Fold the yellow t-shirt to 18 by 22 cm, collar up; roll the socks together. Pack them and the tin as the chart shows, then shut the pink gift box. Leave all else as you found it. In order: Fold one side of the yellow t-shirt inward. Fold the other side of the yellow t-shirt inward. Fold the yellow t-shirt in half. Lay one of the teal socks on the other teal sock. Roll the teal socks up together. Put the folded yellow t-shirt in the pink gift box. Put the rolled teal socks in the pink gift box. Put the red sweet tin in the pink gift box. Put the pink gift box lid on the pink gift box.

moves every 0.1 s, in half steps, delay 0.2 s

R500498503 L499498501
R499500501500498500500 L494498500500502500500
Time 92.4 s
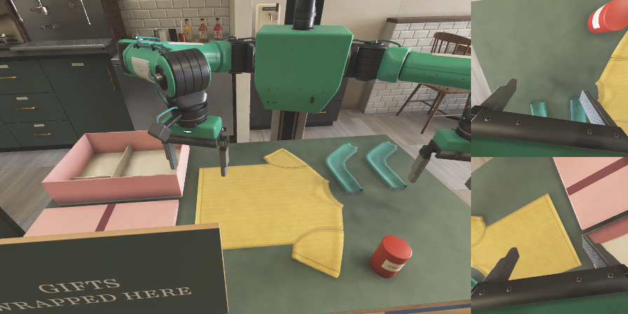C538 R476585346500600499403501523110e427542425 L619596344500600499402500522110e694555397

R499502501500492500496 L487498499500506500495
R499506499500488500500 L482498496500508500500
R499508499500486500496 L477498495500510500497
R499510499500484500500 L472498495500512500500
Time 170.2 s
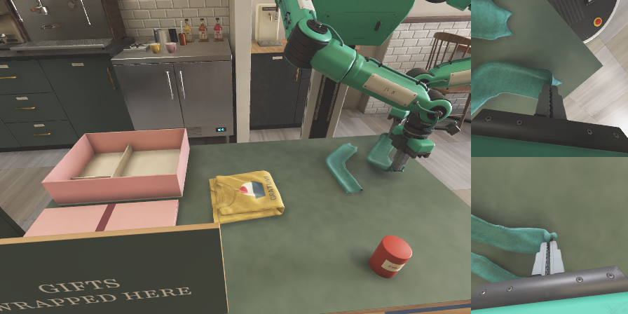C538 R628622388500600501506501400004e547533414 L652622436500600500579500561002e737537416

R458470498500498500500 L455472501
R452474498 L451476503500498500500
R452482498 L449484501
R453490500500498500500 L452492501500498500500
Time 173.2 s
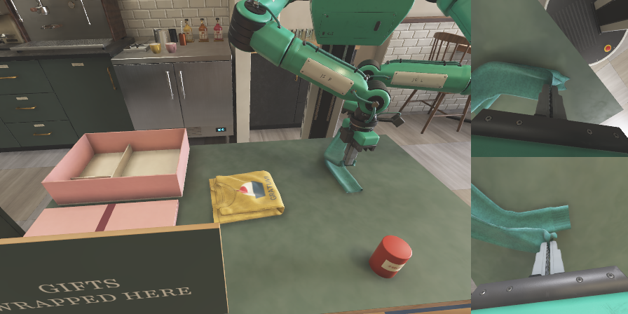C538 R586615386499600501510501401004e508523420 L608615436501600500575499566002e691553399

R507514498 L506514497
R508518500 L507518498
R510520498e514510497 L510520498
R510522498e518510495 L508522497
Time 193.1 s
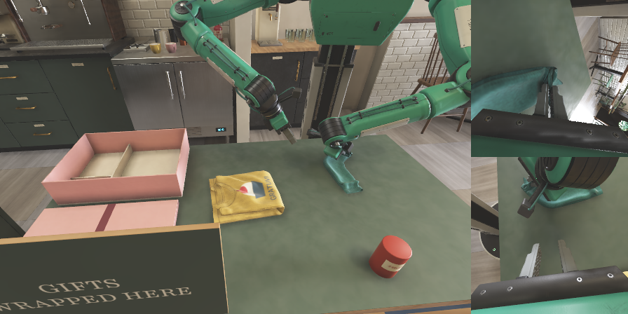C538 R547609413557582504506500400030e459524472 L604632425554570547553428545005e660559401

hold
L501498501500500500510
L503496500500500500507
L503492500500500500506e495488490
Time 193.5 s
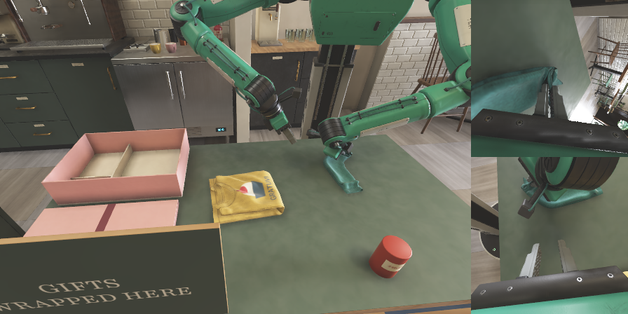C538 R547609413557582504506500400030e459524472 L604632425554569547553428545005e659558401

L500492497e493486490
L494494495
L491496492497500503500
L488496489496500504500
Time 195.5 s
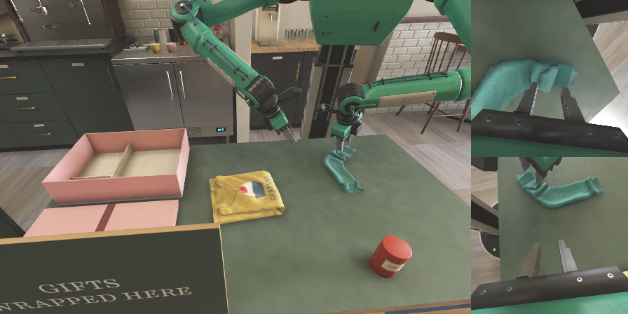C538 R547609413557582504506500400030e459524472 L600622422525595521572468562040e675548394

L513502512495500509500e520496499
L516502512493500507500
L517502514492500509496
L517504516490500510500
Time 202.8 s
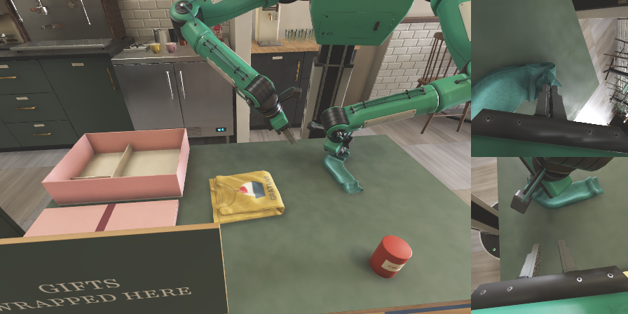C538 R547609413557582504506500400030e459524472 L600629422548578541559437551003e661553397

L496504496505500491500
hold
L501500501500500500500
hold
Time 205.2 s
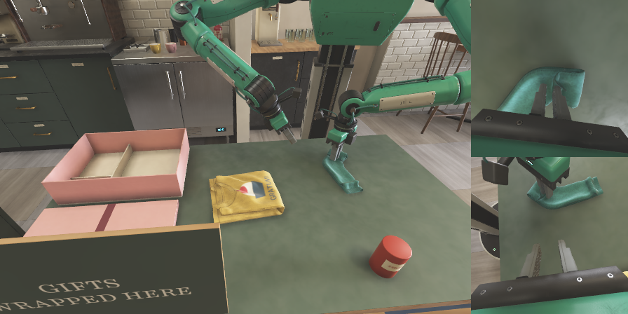C538 R547609413557582504506500400030e459524472 L590632413500600500576500565012e676550395

L493482493500500500514
L497472497
L504464504500500500520
L519464515e515480490
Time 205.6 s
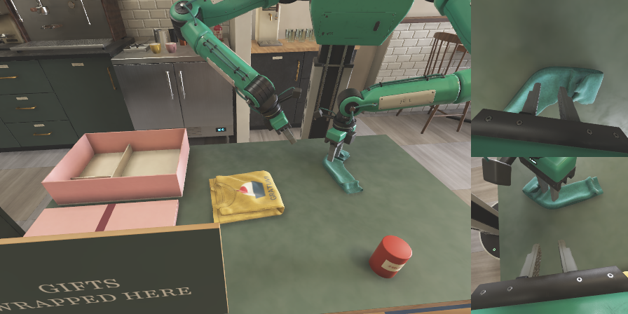C538 R547609413557582504506500400030e459524472 L587628411500600500576500565030e675548394

L528470523
L519482515
L507494507
hold
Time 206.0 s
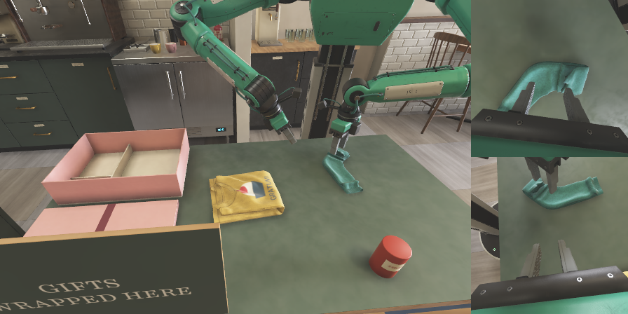C538 R547609413557582504506500400030e459524472 L591622414500600500576500565050e678545392

hold
hold
L506498505499500501500
L510498510499500504497
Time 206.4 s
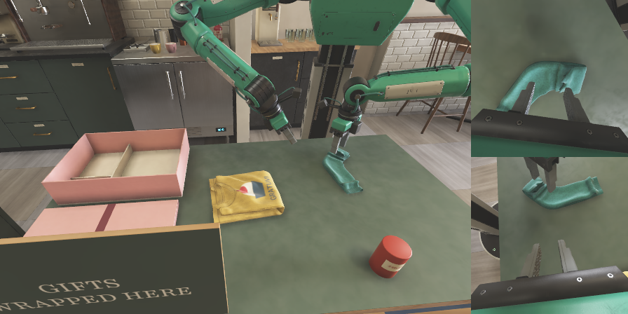C538 R547609413557582504506500400030e459524472 L591622414500600500576500565050e678545392

L515500514
L516500518497500503497
L516500518497500503500
L518500519497500503497
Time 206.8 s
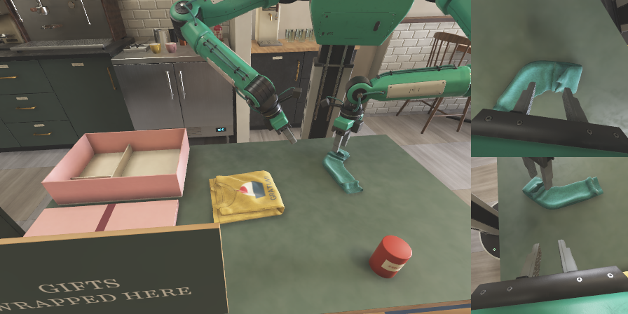C538 R547609413557582504506500400030e459524472 L594622417498600499576502565044e681546393

L519500521496500504500
L520502522496500504497
L519504521497500506500
L518504519497500506497
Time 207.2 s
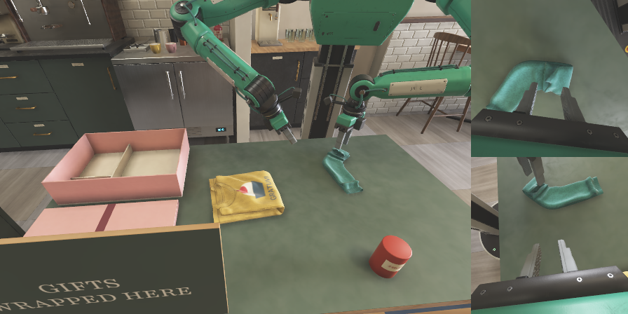C538 R547609413557582504506500400030e459524472 L597622421496600496576506565038e684547394

L517510516496500504500
L517516516496500504500
L516520515496500504500
L512524514496500504500
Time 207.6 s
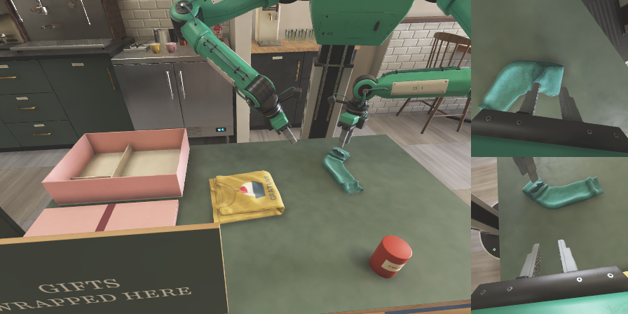C538 R547609413557582504506500400030e459524472 L601624424492599494575510565035e689549396

L506524508497500503500
L504524504499500501500
L501520501499500501500
L500518500
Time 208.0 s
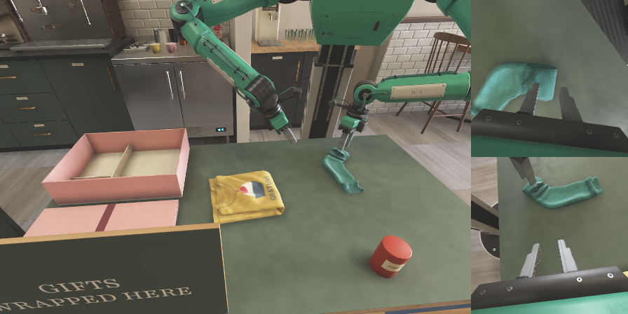C538 R547609413557582504506500400030e459524472 L603630427489599491575514565035e691552398

L501516501
L501512501
hold
L501500501
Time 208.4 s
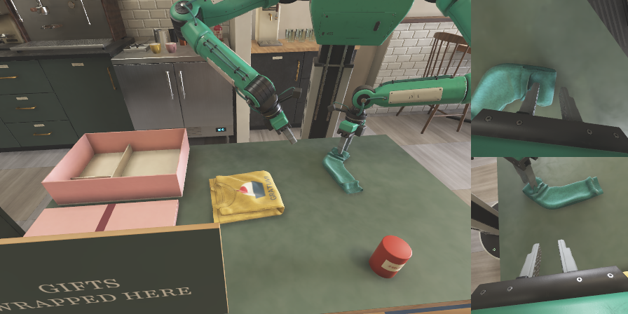C538 R547609413557582504506500400030e459524472 L603634426489599491575514565035e691554400

hold
hold
hold
L501500501
hold
L501500501
hold
L501500501
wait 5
L499500499499500501497
L494502495496500504500
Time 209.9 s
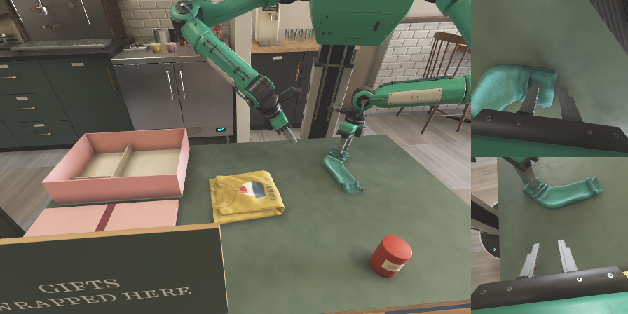C538 R547609413557582504506500400030e459524472 L602635426489599491575514565035e691554400

L494502495495498506500
L497500497495498506497
L497498497496500504500
L497498497496500504497
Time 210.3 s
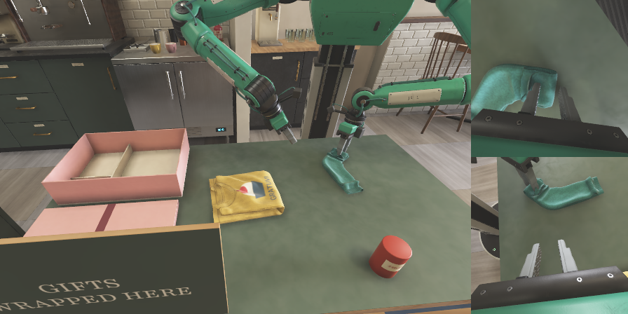C538 R547609413557582504506500400030e459524472 L601635425486598488574518565029e692555401

L497498497495500506500
L497500497495500506497
L499500499495500506500
L500500500495500506497
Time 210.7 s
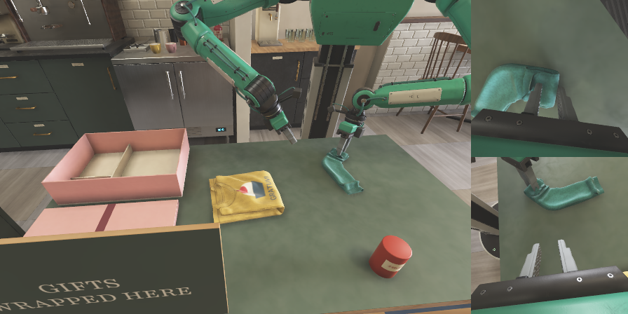C538 R547609413557582504506500400030e459524472 L600635424482597484573524564023e693556401

hold
L503498503500500500497
hold
L501500501500500500497
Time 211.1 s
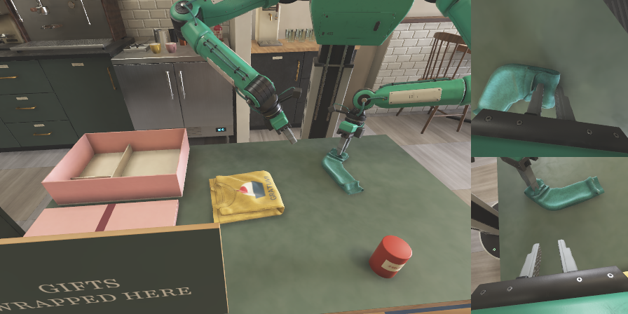C538 R547609413557582504506500400030e459524472 L600635424479596482573527563017e694556402

hold
L501500501500500500497
hold
L501498501500500500497
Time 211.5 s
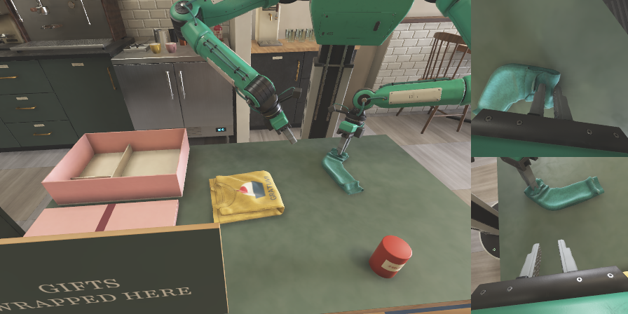C538 R547609413557582504506500400030e459524472 L600635424480596482573527563012e694556402

hold
L501500501500500500497
hold
hold
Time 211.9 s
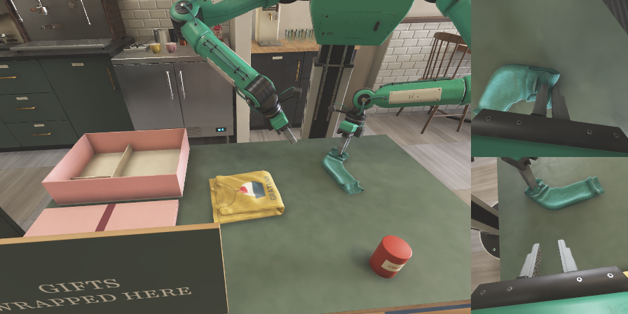C538 R547609413557582504506500400030e459524472 L600635424480596482573527563006e694556402

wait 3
L501496501503500497500
L500492500505498494500
L499490499507498493500
L500488500510498490500
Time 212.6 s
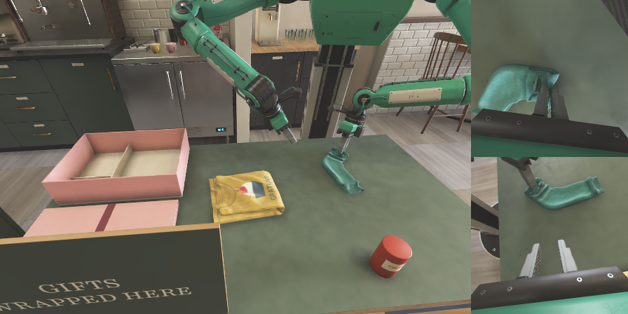C538 R547609413557582504506500400030e459524472 L600634424481597483573525564006e693556402

L499486499511498488500
L498484496512496487500
L498486496514494485500
L496488496517494485500
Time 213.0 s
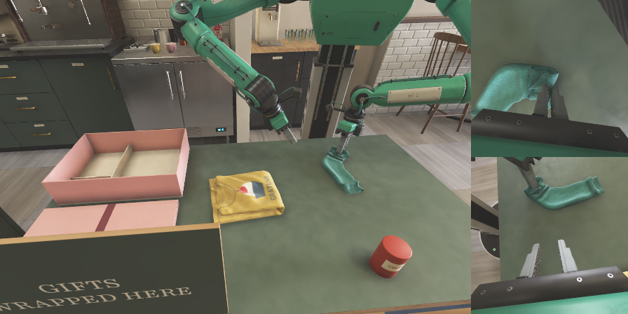C538 R547609413557582504506500400030e459524472 L599631423491599492573512567006e689553399

L497490494517492485500
L496490493516492483500
L494488492519492482500
L495490490519492482500
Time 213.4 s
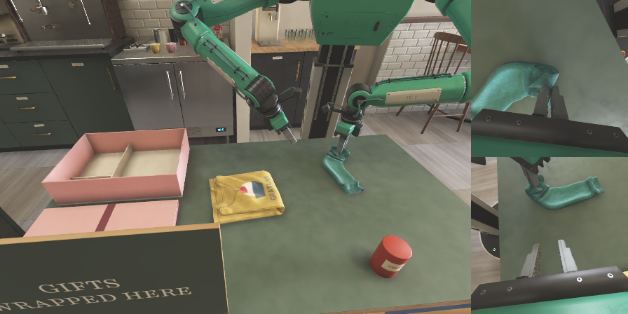C538 R547609413557582504506500400030e459524472 L598629422501600502570497571006e685552397

L494492492519490482500
L494494492519490482500
L493496490519490482500
L494498489521490484500
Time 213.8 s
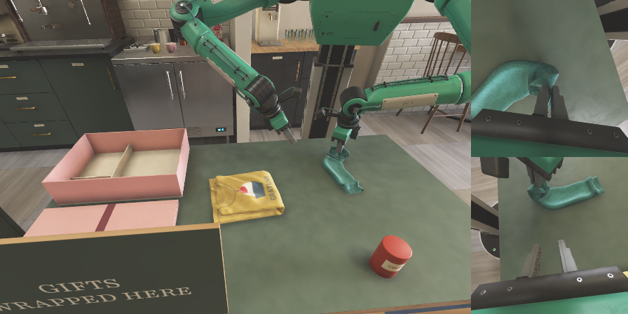C538 R547609413557582504506500400030e459524472 L597628420514597518563477574006e678551396

L491498489521490487500
L491500489519490485500
L493500490519490485500e463502501
L494500489518492487500
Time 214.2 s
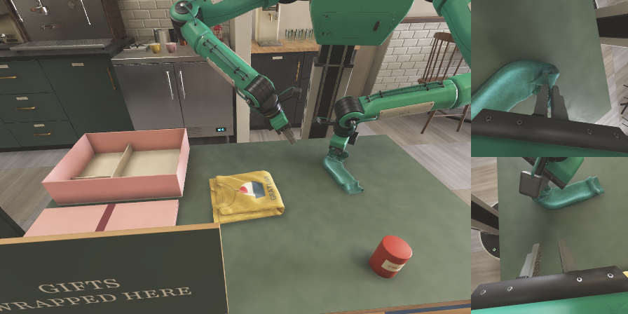C538 R547609413557582504506500400030e459524472 L594628417525590536552456573006e669552396

L493502487518492487500
L493502490518490490500
L495504490517492491500
L495506490514492491500
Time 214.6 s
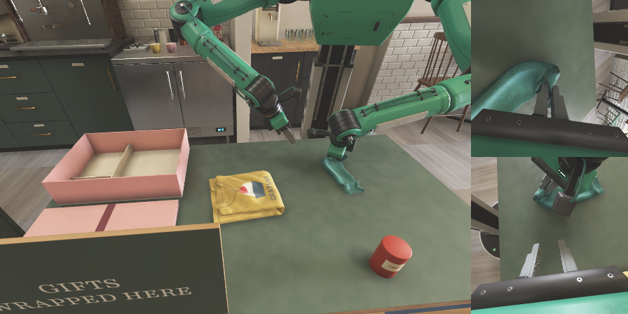C538 R547609413557582504506500400030e459524472 L592628414530581551542441569006e663554397

L494506492514494491500
L496506493513494493500
L497506494510496495500
L498504496507496496500
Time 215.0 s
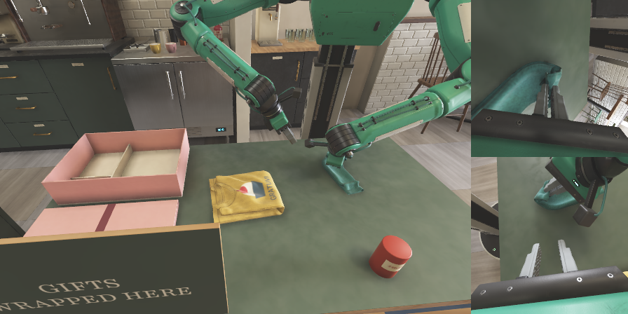C538 R547609413557582504506500400030e459524472 L591629412532573560535432564006e658555399

hold
hold
L501498501
hold
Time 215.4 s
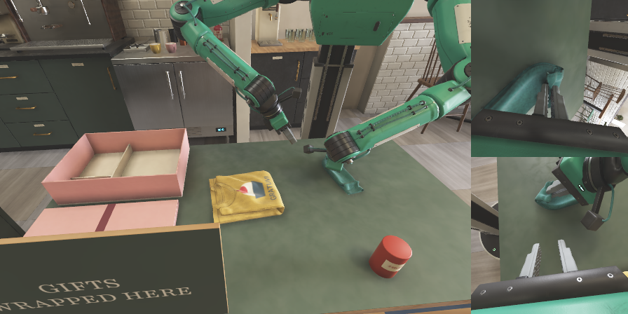C538 R547609413557582504506500400030e459524472 L590630411533570564532428562006e655556400

hold
L500500497503496500500
L497500492504494498500
L497502492504492498500
L498504493504492498510
L501502496
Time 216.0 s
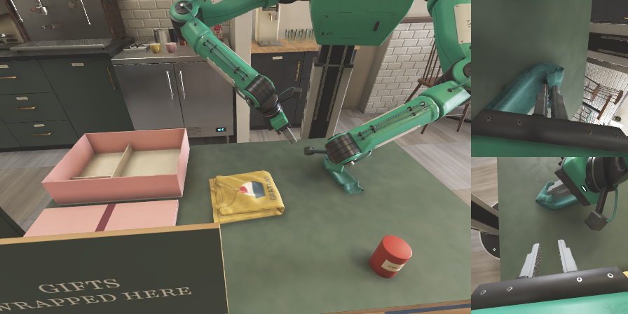C538 R547609413557582504506500400030e459524472 L589631410531568566529427562006e653557401

L501496499500498500505
L500496494496498502500
L498496490492500503500
L497496486486500506500
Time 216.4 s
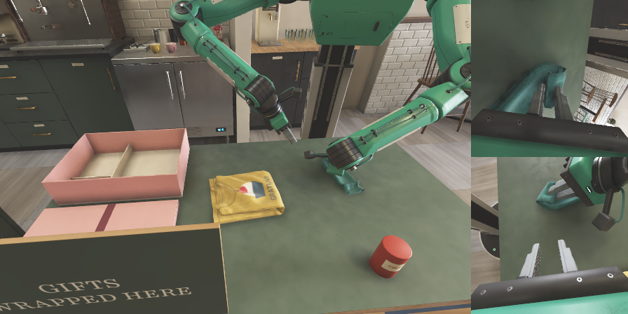C538 R547609413557582504506500400030e459524472 L589631409529567568527426562017e653557401

L497496483480500509500
L495494482478500509500
L495492482476500511500e521480484
L495490485473500513500e526478481
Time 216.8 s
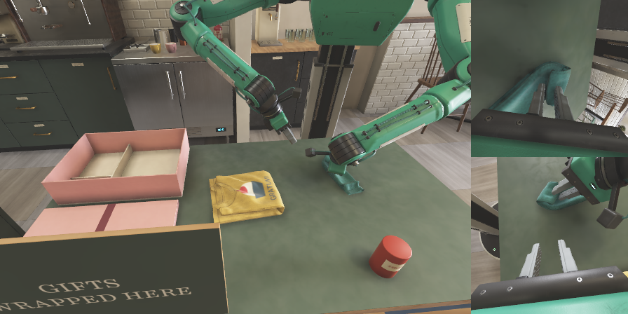C538 R547609413557582504506500400030e459524472 L588630405526576560530435570017e657554398

L497486486472500512508
L498478490471500511500
L501470496469500512516
L504466507471500514500
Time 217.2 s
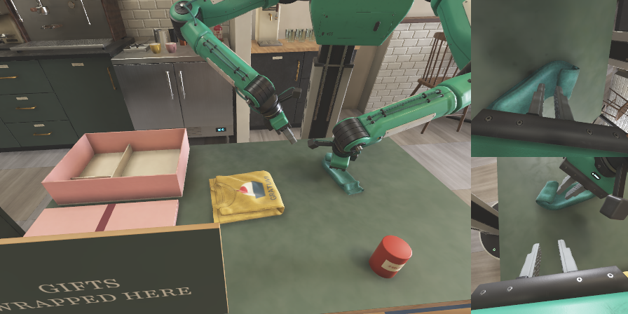C538 R547609413557582504506500400030e459524472 L586628401518589542535454581025e664549394

L508468518472500512510
L511476527472500512500
L512484531475500512500
L509490522485500507500
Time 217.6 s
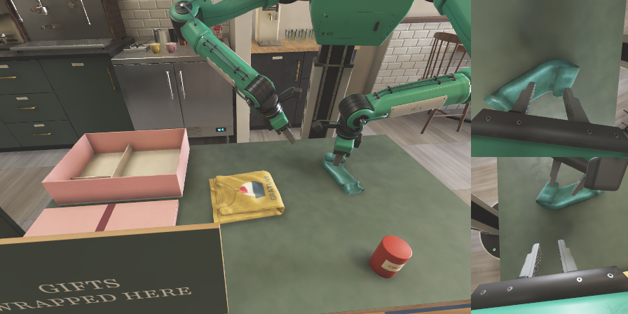C538 R547609413557582504506500400030e459524472 L587621403509597521539477589050e673545392

hold
hold
hold
L504500504499502501500
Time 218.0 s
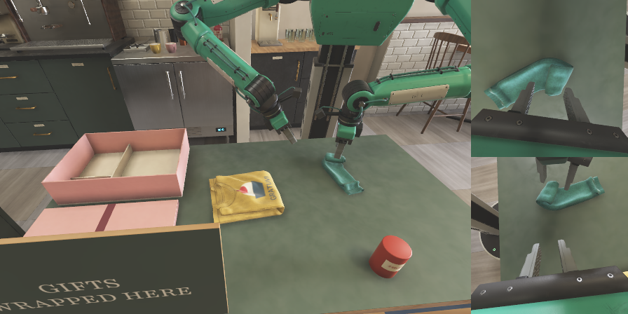C538 R547609413557582504506500400030e459524472 L588620407505599511540488591050e676545392

L506500508494504503497
L505500513493506504500
L506500514493508504497
L507502515490510505497
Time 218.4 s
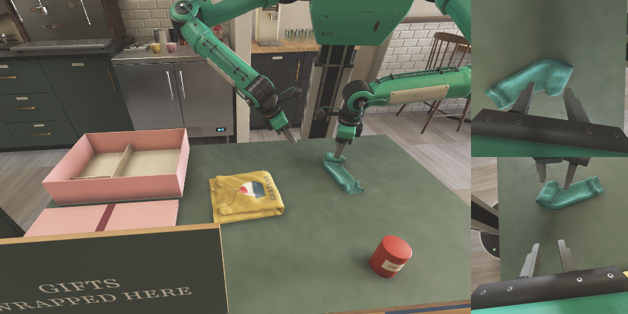C538 R547609413557582504506500400030e459524472 L589620408504600509542491590047e676545392

L507504515489512506497
L507504515490512507497
L507506515489514506497e506498500
L507510515489514506497e504496498
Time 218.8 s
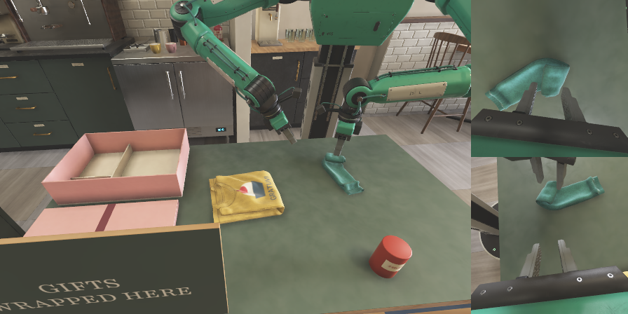C538 R547609413557582504506500400030e459524472 L590621411500600501549499587041e679546392

L507512515487512507497
L510514515486508509500
L510520515485502510500
L507524510486500509500
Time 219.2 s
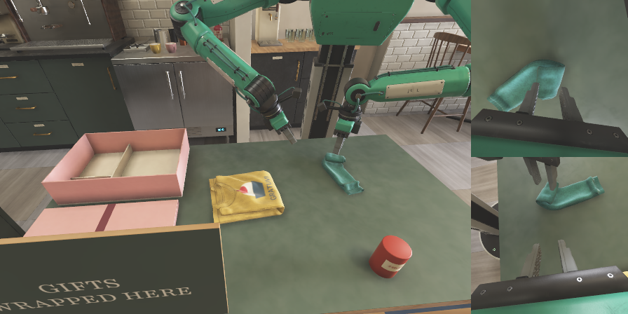C538 R547609413557582504506500400030e459524472 L591624414495600492557509582036e680546393

L504526507490500507500
L503526503495500506500
L503526503
L503522503
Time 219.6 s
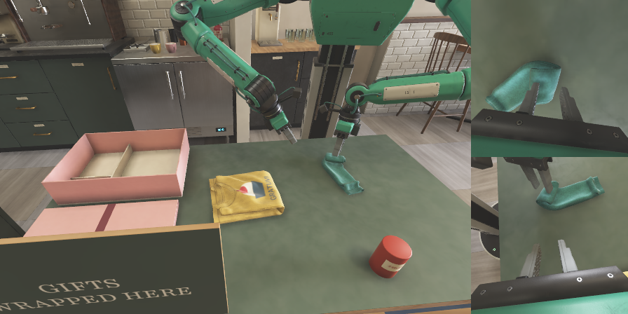C538 R547609413557582504506500400030e459524472 L592629416488598484556520580036e683550396

L501516501
L501508501
L501502501
hold
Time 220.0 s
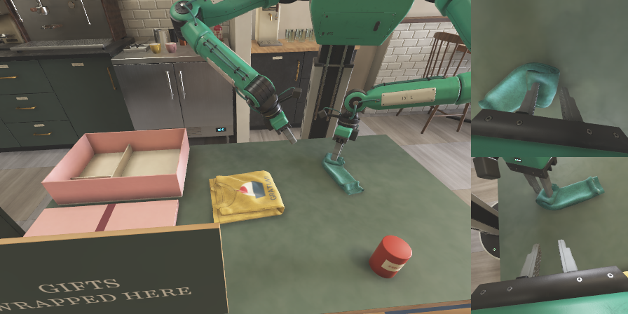C538 R547609413557582504506500400030e459524472 L592634416488598483556521580036e682552397

hold
L500500497496500502497
L497502494492500503500
L496502496493500504497
L497500497493500504500
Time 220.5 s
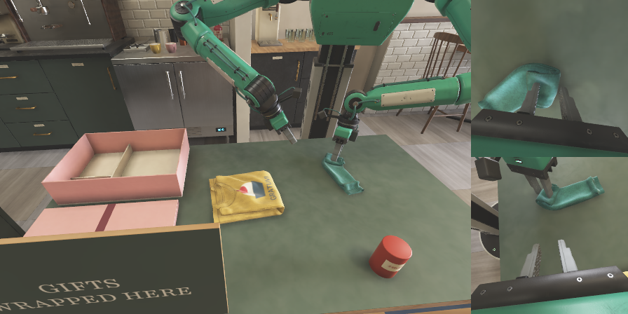C538 R547609413557582504506500400030e459524472 L592634415487597481556523579033e682553397

L498498496492500506497
L498498496492500506500
L500500497493500504497
L500500497493500504500
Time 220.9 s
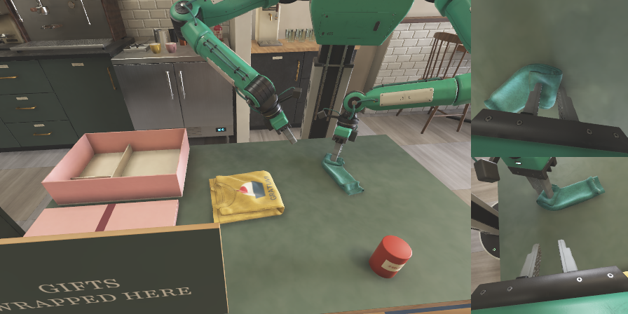C538 R547609413557582504506500400030e459524472 L591634414484596476555529578027e683553398

L500498497492500506497
L501498499492500506500
L501500501496500504497
L501500501
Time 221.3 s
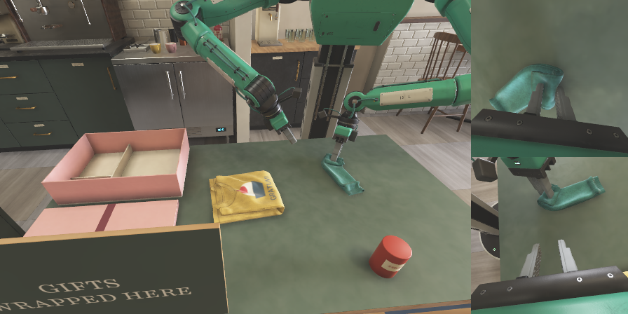C538 R547609413557582504506500400030e459524472 L590634413480594471554535576022e684554398

L501500501500500500497
hold
L501500501500500500497
hold
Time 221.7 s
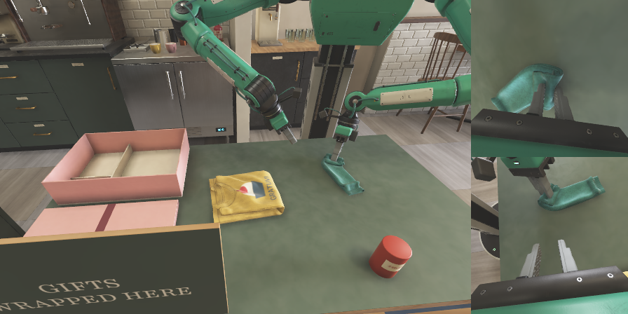C538 R547609413557582504506500400030e459524472 L590634413478593469554538576017e684555399

L501500501500500500497
hold
L501500501500500500497
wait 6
L501498501504498498500
L500496500507498496500
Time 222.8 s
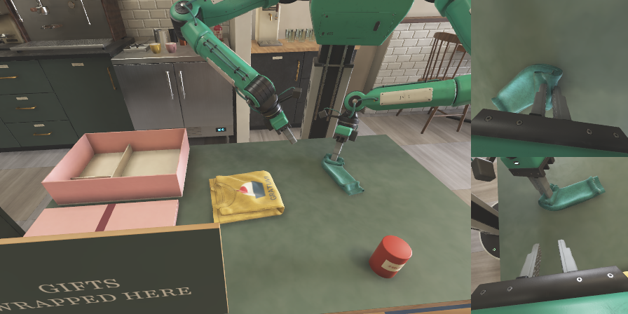C538 R547609413557582504506500400030e459524472 L590634413478593469554538575011e684555399

L501494499508496494500
L500490497508494494497
L500488497511494494500
L500488497513494493500
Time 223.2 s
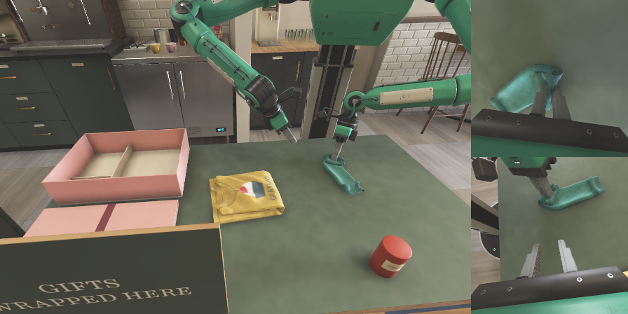C538 R547609413557582504506500400030e459524472 L590633413482595473553532579011e683554398

L499490499514494491500
L499488499517492491500
L498488496517490491500e487486490
L500490494517490491500e488488492
